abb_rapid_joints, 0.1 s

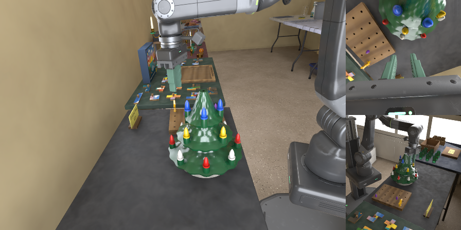R joints -21 27 64 0 89 -158, 557 121 247, 0 0 -100, 3 100 0, 28. Torso joints 301. Base. Camera 300 649 478, 40 -77 -50, -90 -42 -9
MoveAbsJ [-20.9,26.7,64.5,0.2,89.0,-157.7], vmax, fine, tool0;
g_MoveTo 27.7;
Set_torso [301.3];
Set_base [0.0,0.0,0.0];

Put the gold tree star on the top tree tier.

MoveAbsJ [-17.0,28.4,63.9,0.1,87.6,-152.1], vmax, fine, tool0;
Set_base [-0.1,-0.1,0.0];
